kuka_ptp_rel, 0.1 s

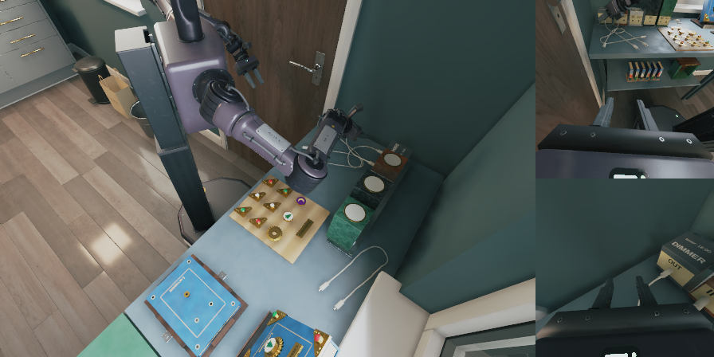R joints 59 57 -78 105 -20 -47 -82, 640 -213 78, 82 1 -57, 1 -100 0, 40. L joints 52 110 -83 135 -21 30 -131, 330 226 110, 28 -77 -57, -94 -34 0, 40. Torso joints 676. Base. Camera -18 -829 835, 21 56 -80, 94 -35 0

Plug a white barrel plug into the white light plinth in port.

R: PTP_REL {A1 0.15, A2 0.94, A3 -0.41, A4 0.11, A5 0.52, A6 3.97, A7 -2.55}
